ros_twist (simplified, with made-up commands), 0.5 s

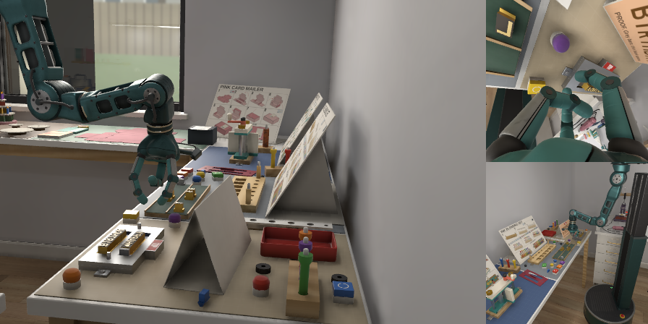R 379 -197 68, -15 -39 -91, -35 -84 42, 33, tips 0 30 107, 21 12 153, -18 11 153. Base. Camera 281 -1251 372, 27 94 -20, 96 -27 4

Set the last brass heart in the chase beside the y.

twist: {linear: {x: 0.080, y: 0.253, z: 0.003}, angular: {x: -0.01, y: 0.01, z: -0.02}}
gripper: {position: 0.034}
thumb: {thumb_x: 0.000, thumb_y: 0.000, thumb_z: 0.000}
index: {index_x: 0.000, index_y: 0.000, index_z: 0.000}
middle: {middle_x: 0.000, middle_y: 0.000, middle_z: 0.000}
cmd_vel: {linear: {x: 0.000, y: 0.000}, angular: {z: 0.000}}
